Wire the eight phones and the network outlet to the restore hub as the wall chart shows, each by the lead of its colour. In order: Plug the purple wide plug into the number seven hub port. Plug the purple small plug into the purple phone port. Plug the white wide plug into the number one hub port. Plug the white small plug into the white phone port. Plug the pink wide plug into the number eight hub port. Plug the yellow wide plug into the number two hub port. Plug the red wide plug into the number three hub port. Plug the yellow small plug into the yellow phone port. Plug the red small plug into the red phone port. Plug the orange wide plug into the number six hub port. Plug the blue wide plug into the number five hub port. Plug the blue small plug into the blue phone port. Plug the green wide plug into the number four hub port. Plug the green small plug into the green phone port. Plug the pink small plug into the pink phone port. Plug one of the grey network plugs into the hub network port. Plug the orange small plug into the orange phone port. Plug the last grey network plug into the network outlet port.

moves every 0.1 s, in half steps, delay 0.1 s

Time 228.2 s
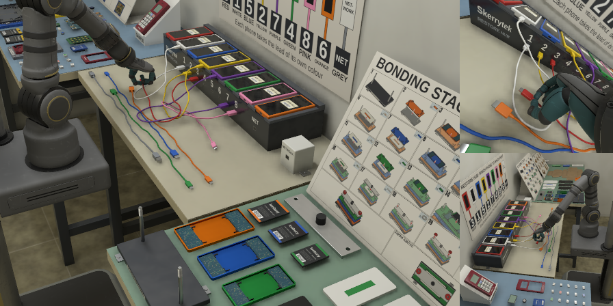C533 R434696647491598519598505519000t515534590i516547591m506537558e392602571

R506490490500560500500
R502492492500546500500
R503496495500528500500
R502498497
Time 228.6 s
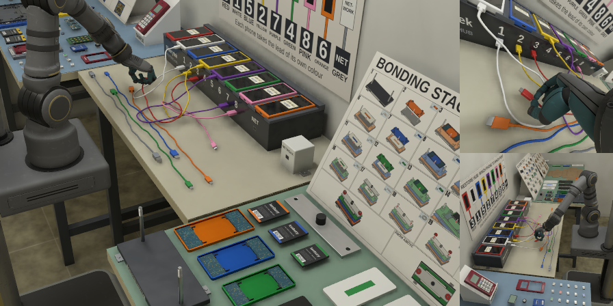C533 R435694646499598522598505482000t515534590i516547591m506537558e394603575

hold
hold
B500501500
B500507500
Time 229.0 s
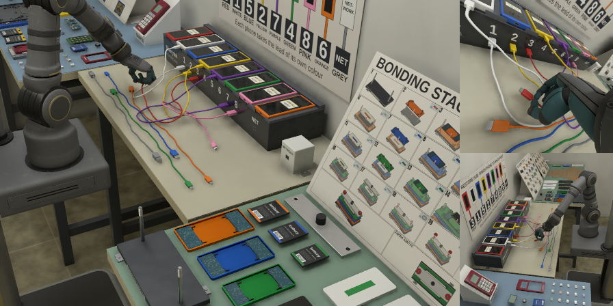C533 R435694645500598522597505476000t515534590i516547591m506537558e394603576

B500520500
B500534500
B500547500
B501556500
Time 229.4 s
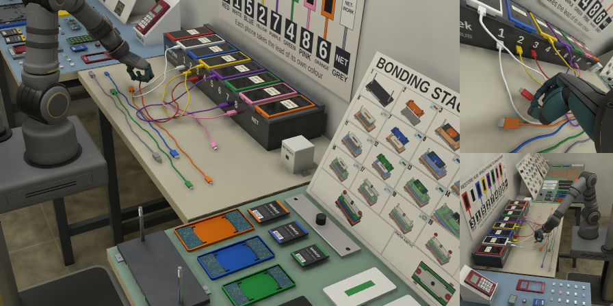C533 R432694651500598522597505476000t515534590i516547591m506537558e390603582

B501562500
B501564499
B500563499
B500558500
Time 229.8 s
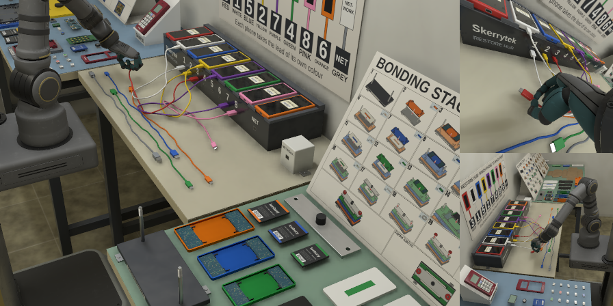C533 R419694676500598522597505476000t515534590i516547591m506537558e376603609

Rt501505497i501495497m500500498 B500549500
Rt501506497i501494497 B500537500
B500523500
Rt501507496i501493496m500501498
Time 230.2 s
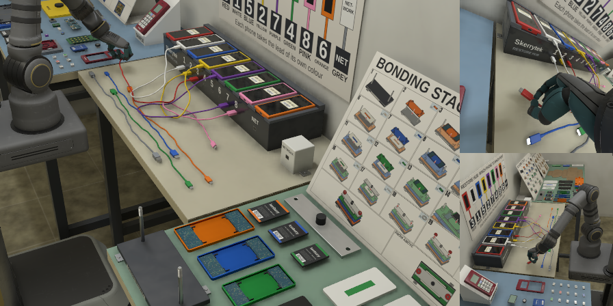C533 R410694693500598521597505476000t515534590i516547591m506537556e368603624

Rt501508496
Rt501508495i502492495
Rt501509495m500500499
Rm500500498
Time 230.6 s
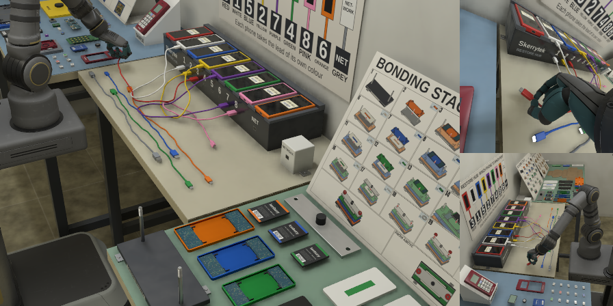C533 R410694693500598522597505476000t515534590i516547591m506538555e368603624

Ri500491495
hold
hold
hold
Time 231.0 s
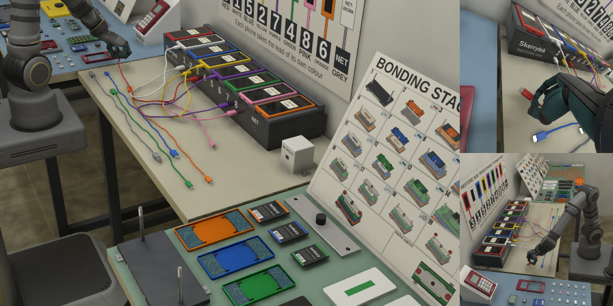C533 R409694694500598522597505476000t514534590i516546591m506538553e368603624

hold
hold
hold
hold
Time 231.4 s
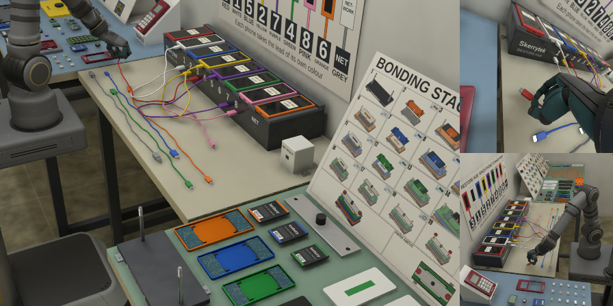C533 R409694694500598522597505476000t514534590i516546591m506538553e368603624

hold
hold
R517490503500514500500
R532482509498530499500
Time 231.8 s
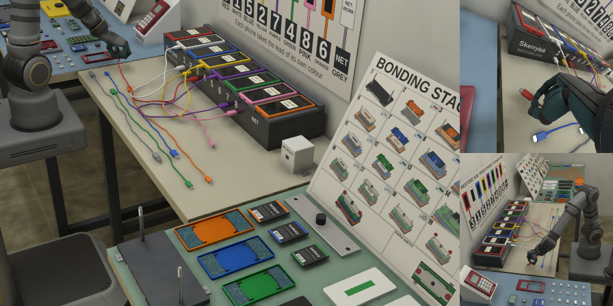C533 R409694694500598522597505476000t514534590i516547591m506538553e368603624

R548472513497546498500
R557468516495554497500
R562464516496560500500
R566462516496562500500
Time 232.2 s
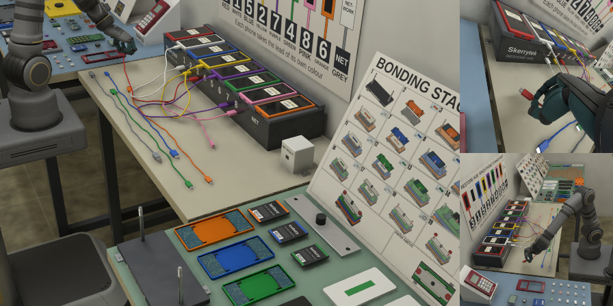C533 R416690696505598519590504456000t514534590i516547591m506538553e372605629

R566462516496562500500t502511493i502489493
R565464518494560499500t503513492i503487492
R569472520494556499500t503515490i503486490
R570480523496550500500t503517489i503484489
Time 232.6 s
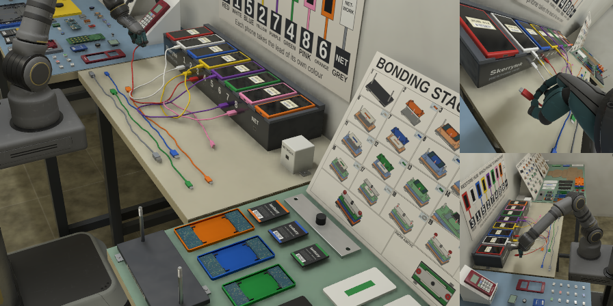C533 R427684698511598513568502426000t514534590i516546591m506538553e379611640

R564494522498534499500t504519486i504483487
R550506521500520500500i504482486
R532508513t504519486
R518506508
